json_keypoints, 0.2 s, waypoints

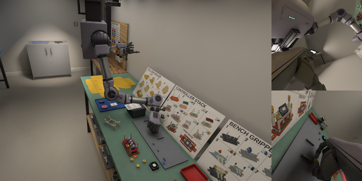R 349 -540 21, -31 -10 -95, -7 -99 13, 1, tips 15 34 108, 22 55 109, 5 44 70, -11 40 61, -27 38 56. L 359 107 417, 74 -64 18, 66 65 -39, 96, tips 15 12 123, 26 -105 124, 5 -106 125, -16 -106 122, -40 -102 103. Base. Camera 7 -1305 727, 24 87 -44, 97 -23 7
{"right": {"points": [385.7, -527.6, 133.9, 349.2, -529.8, 19.1, 347.9, -550.4, 21.9], "thumb": [15.2, 33.7, 108.1], "index": [21.6, 55.5, 109.3], "middle": [5.0, 43.5, 69.7], "ring": [-11.4, 39.9, 61.5], "little": [-27.1, 37.6, 56.0]}, "left": {"points": [269.7, 184.3, 395.4, 396.9, 144.7, 394.8, 320.9, 69.6, 440.0], "thumb": [15.1, 12.0, 123.1], "index": [25.9, -105.5, 124.4], "middle": [5.0, -106.2, 125.3], "ring": [-16.1, -106.3, 121.7], "little": [-39.7, -102.1, 103.2]}, "base": [0.0, 0.0, 0.000]}

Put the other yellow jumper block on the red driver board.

{"right": {"points": [370.9, -530.8, 147.0, 349.6, -530.2, 28.5, 348.0, -550.1, 30.4], "thumb": [15.8, 36.7, 106.6], "index": [21.7, 52.9, 108.1], "middle": [5.0, 43.5, 66.8], "ring": [-11.4, 39.8, 59.8], "little": [-27.1, 37.6, 54.6]}, "left": {"points": [269.4, 184.2, 395.4, 396.7, 144.6, 394.7, 320.7, 69.5, 439.9], "thumb": [15.0, 12.0, 123.1], "index": [25.9, -105.4, 124.4]}, "base": [0.0, 0.1, 0.000]}
